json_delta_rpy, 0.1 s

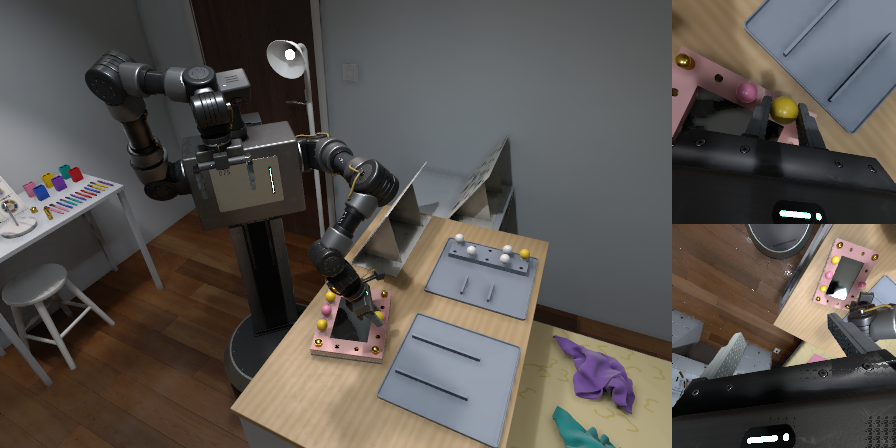R 384 -50 552, 0 0 -100, 0 100 0, 110. L 544 290 119, 11 47 -88, 98 -22 0, 33. Base. Camera 1365 -7 1100, -79 18 -59, 27 96 -6

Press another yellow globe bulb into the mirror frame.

{"left": {"position": {"x": 0.0, "y": 0.2, "z": -11.7}, "grip": 0.21}}
